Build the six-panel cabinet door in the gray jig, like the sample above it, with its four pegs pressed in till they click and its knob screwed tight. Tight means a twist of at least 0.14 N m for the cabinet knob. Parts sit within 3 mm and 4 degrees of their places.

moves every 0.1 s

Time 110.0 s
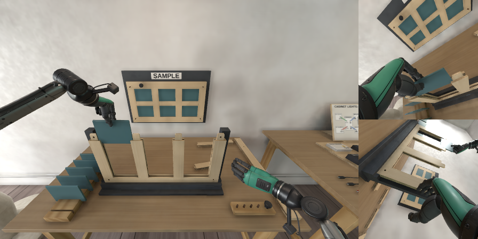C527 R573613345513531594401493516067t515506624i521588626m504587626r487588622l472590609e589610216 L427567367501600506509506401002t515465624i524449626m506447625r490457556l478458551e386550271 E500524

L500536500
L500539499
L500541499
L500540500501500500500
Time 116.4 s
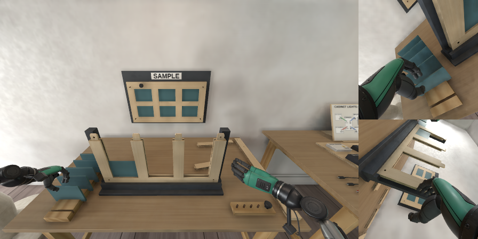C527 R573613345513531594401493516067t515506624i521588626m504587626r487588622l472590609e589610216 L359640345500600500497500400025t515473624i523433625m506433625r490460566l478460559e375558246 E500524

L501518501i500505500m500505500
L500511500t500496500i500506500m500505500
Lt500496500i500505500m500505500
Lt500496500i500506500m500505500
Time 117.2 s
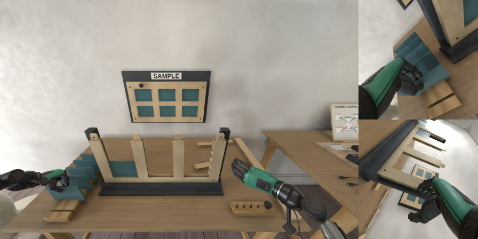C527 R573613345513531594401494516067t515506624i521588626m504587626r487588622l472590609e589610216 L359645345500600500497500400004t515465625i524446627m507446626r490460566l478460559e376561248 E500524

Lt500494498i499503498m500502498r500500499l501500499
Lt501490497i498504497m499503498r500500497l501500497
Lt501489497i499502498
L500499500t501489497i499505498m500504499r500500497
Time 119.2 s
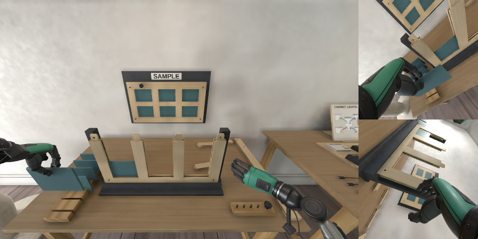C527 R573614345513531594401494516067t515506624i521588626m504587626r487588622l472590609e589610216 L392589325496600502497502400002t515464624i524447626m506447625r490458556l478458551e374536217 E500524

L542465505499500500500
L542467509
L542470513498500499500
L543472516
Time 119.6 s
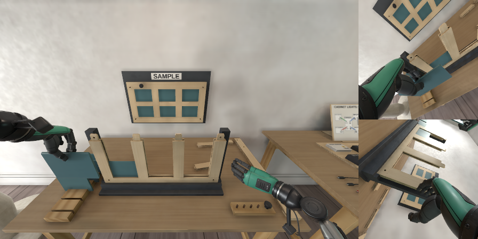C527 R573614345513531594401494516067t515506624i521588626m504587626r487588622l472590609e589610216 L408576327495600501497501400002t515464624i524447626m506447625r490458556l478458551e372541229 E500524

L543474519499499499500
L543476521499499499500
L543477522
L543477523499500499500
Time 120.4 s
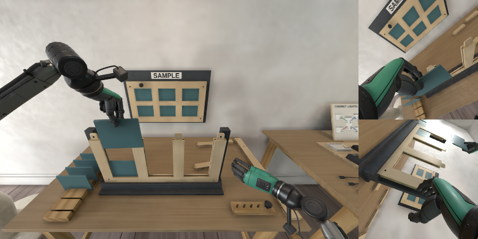C527 R573613345513531594401494516067t515506624i521588626m504587626r487588622l472590609e589610215 L448554347499600497498497400002t515464624i524447626m506447625r490458556l478458551e391548277 E500524

L543480526
L542483526501500499500
L542486528
L539491528502501499500
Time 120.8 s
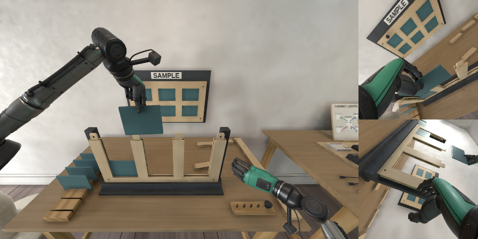C527 R573613345513531594401494516067t515506624i521588626m504587626r487588622l472590609e589610215 L466546359499600497498497400002t515464624i524447626m506447625r490458556l478458551e409542291 E500524

L530501522502502499500
L519509515m499506497r500499499
L508512507
L501510502
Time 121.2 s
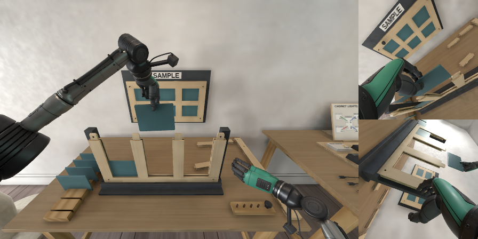C527 R573613345513531594401493516067t515506624i521588626m504587626r487588622l472590609e589610215 L476548366500600498497498400002t515464624i524447626m506447625r490457556l478458551e417542295 E500524

L499506500
L499503500501500500500
hold
hold
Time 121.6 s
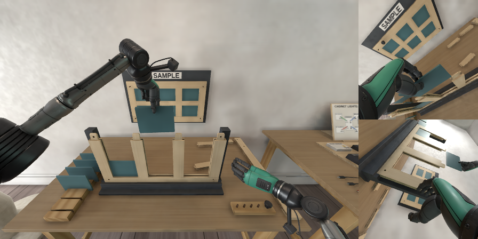C527 R573613345513531594401494516067t515506624i521588626m504587626r487588622l472590609e589610215 L476550366500600499497499400002t515464624i524447626m506447625r490457556l478458551e416543295 E500524

hold
L501503500501500502500
L502507500502500503500
L502514500501500502500
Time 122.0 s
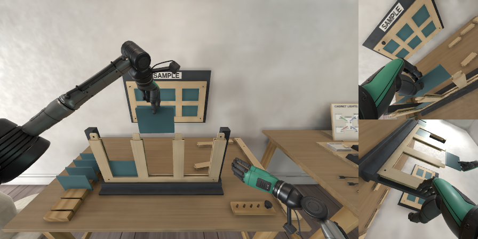C527 R573613345513531594401494516067t515506624i521588626m504587626r487588622l472590609e589610215 L476552366497600501497501400002t515464624i524447626m506447625r490457556l478458551e416543295 E500524

L500519499
L499518500e494506497
L500513500
L500509499
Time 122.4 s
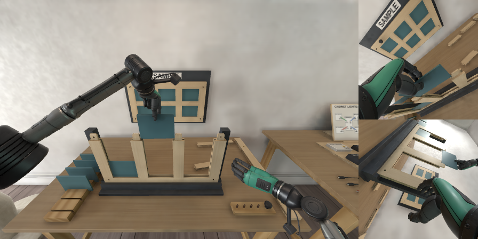C527 R573613345513531594401494516067t515506624i521588626m504587626r487588622l472590609e589610215 L476560366497600501497501400002t515464624i524447626m506447625r490457556l478458551e414547294 E500524

L500509499
L500506500
L500504500
hold
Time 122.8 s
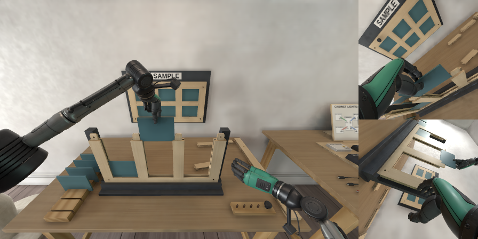C527 R573613345513531594401493516067t515506624i521588626m504587626r487588622l472590609e589610215 L476563366497600501497501400002t515464624i524447626m506447625r490457556l478458551e414549294 E500524

hold
hold
L501509500
L501520500
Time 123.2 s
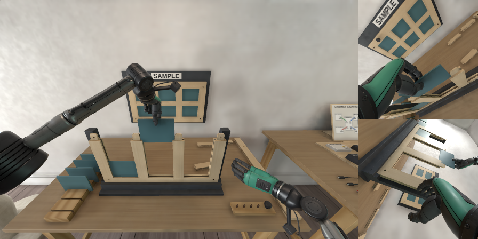C527 R573613345513531594401493516067t515506624i521588626m504587626r487588622l472590609e589610216 L477566366497600501496501400002t515464624i524447626m506447625r490457556l478458551e413549294 E500524

L500531500500500501500
L499536500
L499540500
L500540499
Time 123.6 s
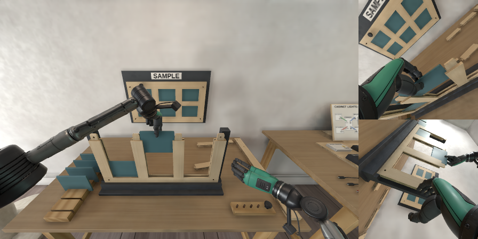C527 R573613345513531594401494516067t515506624i521588626m504587626r487588622l472590609e589610215 L476582366496600501496501400002t515464624i524447626m506447625r490457556l478458551e411557292 E500524

L500540499e494515494
L500540500e495514494
L500540500e497515494
L500540500
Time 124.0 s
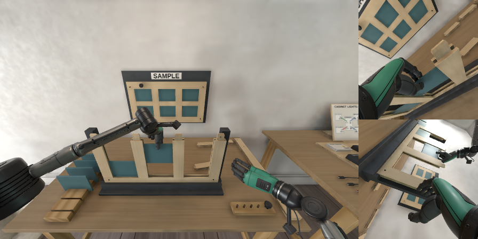C527 R573613345513531594401494516067t515506624i521588626m504587626r487588622l472590609e589610215 L476600366496600501496501400002t515464624i524447626m506447625r490457556l478458551e410564290 E500524

L499541499
L500540499
L500535500
L500530500500501501500
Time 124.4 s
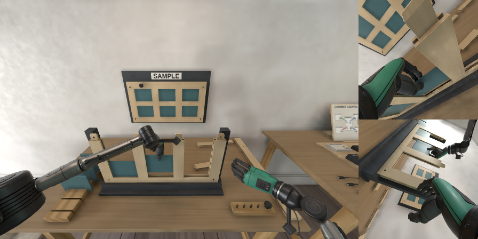C527 R573613345513531594401494516067t515506624i521588626m504587626r487588622l472590609e589610215 L476617366496600501496500400002t515464624i524447626m506447625r490457556l478458551e410571287 E500524

L500522500
L500516499t500491497
L500512499
L500511500e500501500
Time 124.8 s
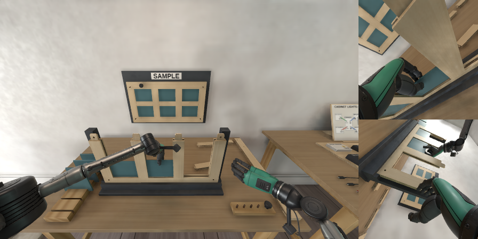C527 R573613345513531594401494516067t515506624i521588626m504587626r487588622l472590609e589610215 L476623366495600501495500400002t515464624i524447626m506447625r490457556l478458551e411574286 E500524

L500508500
L499504500
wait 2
Lt500493498i499504499m500504498
Lt500498499i500501499m500501499
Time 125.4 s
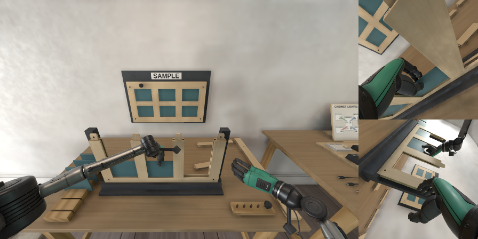C527 R573613345513531594401494516067t515506624i521588626m504587626r487588622l472590609e589610216 L476625366495600501496501400002t515464624i524447626m506447625r490457556l478458551e410574286 E500524

Lt500501500i500499500m500499500
Lt500501500m500499500
L500500500t500502500i500498500m500498500
Lt500502500i500497500m500497500
Lt500505500i500493500m500493500r500501501l500501501
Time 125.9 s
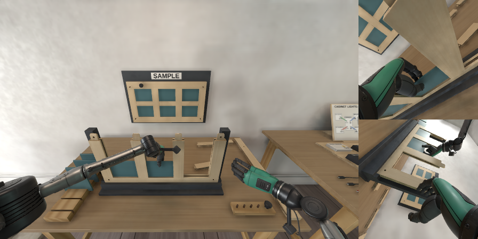C527 R573613345513531594401494516067t515506624i521588626m504587626r487588622l472590609e589610216 L476625366495600501496501400007t515467624i524444626m506445625r490457556l478458551e411574286 E500524

Lt500504500i500492500m500493500r500503503l500500503
Lt500501500m500494500r500502506l501502505
Li500498500r500501504l500501503
L500498500r500500503l501502504
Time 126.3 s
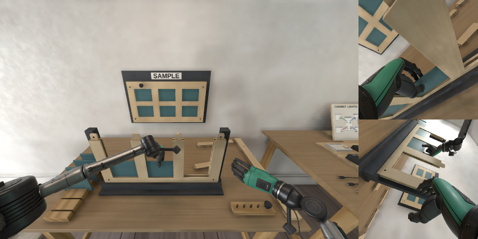C527 R573613345513531594401494516067t515506624i521588626m504587626r487588622l472590609e589610215 L476626366495600501496501400018t515470624i524437626m506437625r490460561l478460555e411574286 E500524

L500491499r500499504
L500483498l501501503
L500476492r500500503l500500502
L500472483
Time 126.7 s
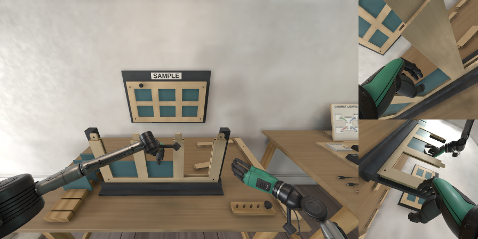C527 R573613345513531594401494516067t515506624i521588626m504587626r487588622l472590609e589610215 L476619364495600501496501400017t515469624i524437626m506437625r490459565l479461559e409572286 E500524

L498476468m501500500
L495485456t500502500i500497500m501498500r500500501
L482495455t500504500i500495500m500496500e470495478
L468503461499499500500t500504500m500496500e464492470
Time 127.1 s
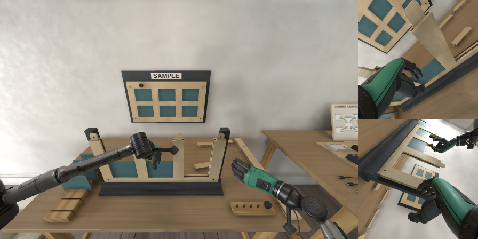C527 R573613345513531594401493516067t515506624i521588626m504587626r487588622l472590609e589610216 L473612348495600502496502400021t515471624i524435626m507435625r490460566l479461559e399570280 E500524

L459509467498499500500
L456511471
L454512473498500500500
L453511475
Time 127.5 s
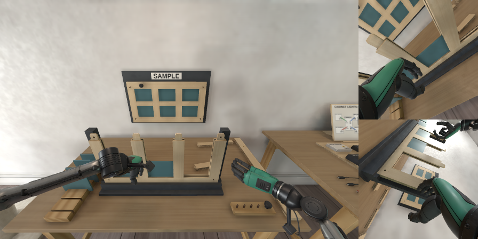C527 R573613345513531594401494516067t515506624i521588626m504587626r487588622l472590609e589610216 L454616335495600500496500400026t515474624i524432626m506433625r490460566l479461559e384565262 E500524

L452510477499500499500
L451508481
L449506486499500498500
L447505492500501498500
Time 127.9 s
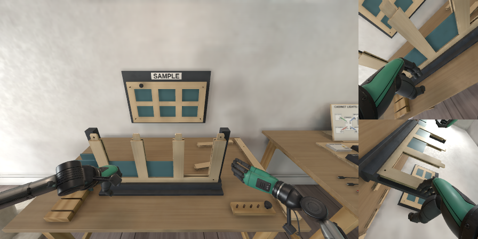C527 R573613345513531594401493515067t515506624i521588626m504587626r487588622l472590609e589610216 L433620327497600499496499400026t515474624i524432626m506433625r490460566l479461559e374554242 E500524

L447504501500501498500
L448505508500500498500
L449505515
L450505519
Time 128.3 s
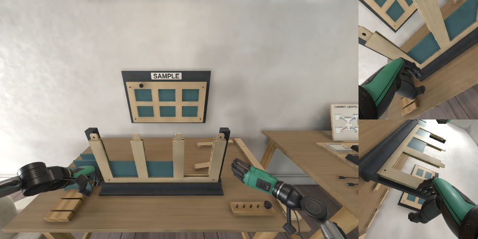C527 R573613345513531594401493516067t515506624i521588626m504587626r487588622l472590609e589610216 L410622330500600500495500400026t515474624i524432626m506433625r490460566l479461559e372547233 E500524

L451506522
L453506524501500499500
L453506526
L454506526
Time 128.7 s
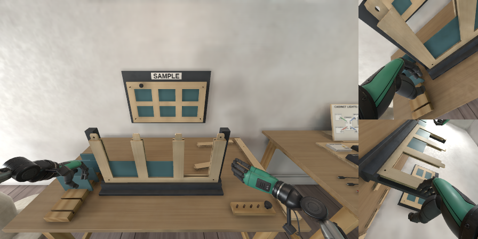C527 R573613345513531594401493516067t515506624i521588626m504587626r487588622l472590609e589610216 L389625340501600500496500400026t515474624i524432626m506433625r490460566l479461559e373550237 E500524

L454506527500499501500
L455506527
L457507526e508514528
L459508524501499501500e510514529
